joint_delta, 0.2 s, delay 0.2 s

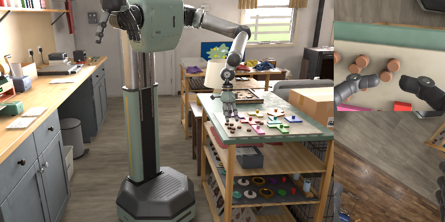R joints -6 139 1 98 -73 47 19, 430 -508 1294, 0 0 -100, 0 100 0, 126, tips 0 -75 145, 23 74 147, 0 74 147, -23 74 147. L joints 71 33 -105 99 -59 -23 111, 477 120 832, 11 -9 -99, -75 65 -14, 23, tips 0 21 129, 23 -98 133, 0 -20 131, -23 -102 130. Torso joints 840. Base. Camera 1276 -1068 1365, -69 64 -33, 69 73 -2

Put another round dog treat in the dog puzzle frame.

R499500500499500500500500 L500494501494497502502501t500501500i500496496m500500500r500500500 B500500500
